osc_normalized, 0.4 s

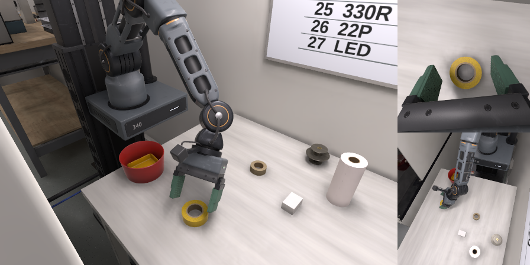R 582 -151 58, 21 -61 -77, -94 -34 1, 81. Camera 861 -391 483, -60 57 -56, 70 71 -3

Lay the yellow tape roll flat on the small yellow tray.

[0.028, -0.050, -0.130, 0.000, 0.000, 0.000, -0.73]
